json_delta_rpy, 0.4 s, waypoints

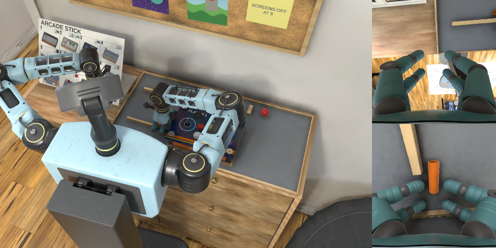R 429 -16 2, 0 0 -100, 98 -18 0, 26, tips 19 -21 109, 19 21 109, -19 21 109, -19 -21 109. L 383 216 160, 0 0 -100, -17 -98 0, 33, tips 18 25 131, 19 -24 132, -19 -24 131, -19 24 131. Base. Camera -392 -354 1227, 57 17 -81, 26 -96 -1

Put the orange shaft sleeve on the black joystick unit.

{"right": {"position": {"x": 0.7, "y": -0.1, "z": 0.3}, "rotation": {"roll": 0.5, "pitch": 0.2, "yaw": 0.5}, "grip": 0.14, "thumb": {"thumb_x": 0.0, "thumb_y": 5.0, "thumb_z": 0.0}, "index": {"index_x": 0.0, "index_y": -5.0, "index_z": 0.0}, "middle": {"middle_x": 0.0, "middle_y": -5.0, "middle_z": 0.0}, "ring": {"ring_x": 0.0, "ring_y": 5.0, "ring_z": 0.0}}, "left": {"position": {"x": 0.9, "y": -0.5, "z": -0.4}, "rotation": {"roll": -0.1, "pitch": -0.1, "yaw": -0.2}, "thumb": {"thumb_x": 0.0, "thumb_y": 0.1, "thumb_z": 0.0}, "index": {"index_x": 0.0, "index_y": -0.1, "index_z": -0.1}, "middle": {"middle_x": 0.0, "middle_y": -0.1, "middle_z": -0.1}, "ring": {"ring_x": 0.0, "ring_y": 0.1, "ring_z": -0.1}}, "base": {"forward": 0.0, "left": -0.1, "turn_left": 0.0}}
